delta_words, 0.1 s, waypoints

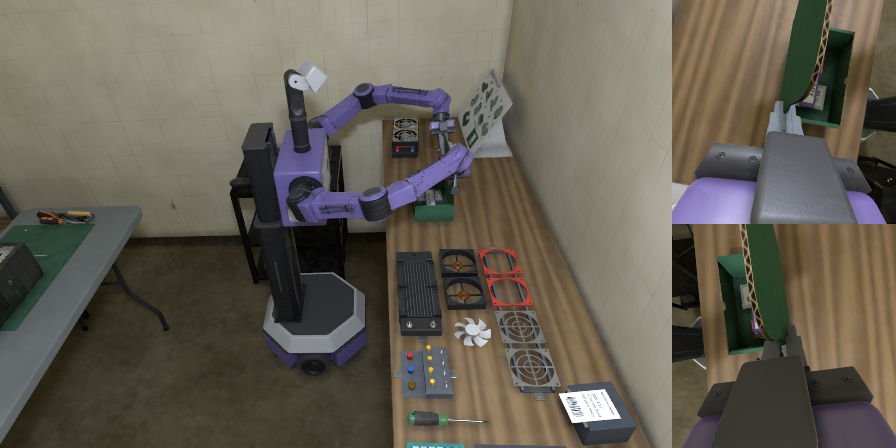R 355 986 1463, 7 81 58, 100 -7 -2, 11. L 364 984 1672, 5 81 -59, -100 7 2, 4. Base. Camera 1964, -5 62 78, 100 8 0

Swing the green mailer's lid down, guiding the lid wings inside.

R left 53 down 20 away 1 tipnear 1 tipright 21 close 1 L left 53 down 18 away 2 tipright 20 open 1 B499500500
